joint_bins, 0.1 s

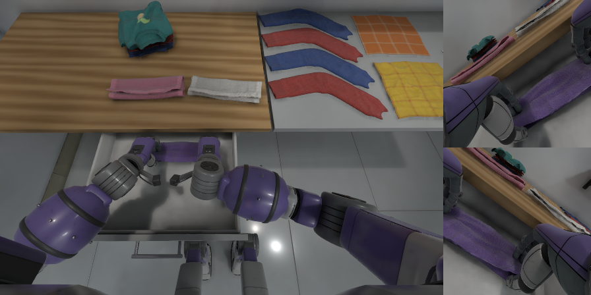R joints 46 14 -75 102 -23 -81 77, 385 49 683, 14 0 -99, 99 0 14, 32, tips 14 22 124, 21 70 125, 4 69 125, -13 69 122. L joints 9 42 -24 118 -7 -48 52, 384 226 682, 14 0 -99, -99 0 -14, 29, tips 15 -24 124, 21 -68 125, 4 -68 125, -12 -69 122. Torso joints 406. Base. Head 0 66. Camera 154 0 1263, 41 0 -91, 0 -100 0

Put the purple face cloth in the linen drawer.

128 128 130 128 133 127 125 112 128 127 128 128 131 128 128 130 128 128 130 128 131 129 127 128 134 124 126 103 128 130 128 128 126 128 128 125 128 128 126 128 128 128 128 128 128 128
